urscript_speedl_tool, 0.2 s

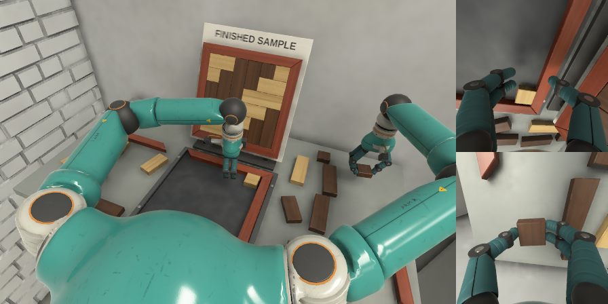R 465 608 615, 2 100 0, -98 2 18, 39, tips 0 -29 145, 12 28 146, -12 28 147. L 31 615 624, 3 99 14, 13 -14 98, 53, tips 0 36 145, 12 -34 147, -12 -34 147. Base. Camera 680, 2 66 75, 100 -3 0

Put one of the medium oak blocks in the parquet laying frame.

speedl(in_tool([0.048, 0.281, 0.003, 0.02, 0.01, 0.15]), a=5) # right
rq_move(205) # right
set_thumb([0.000, 0.000, 0.000]) # right
set_index([0.000, 0.000, 0.000]) # right
set_middle([0.000, 0.000, 0.000]) # right
speedl(in_tool([0.263, 0.035, 0.005, 0.32, 0.06, -0.97]), a=5) # left
rq_move(148) # left
set_thumb([0.000, 0.000, 0.000]) # left
set_index([0.000, 0.000, 0.000]) # left
set_middle([0.000, 0.000, 0.000]) # left
set_base([0.000, 0.000, 0.00])
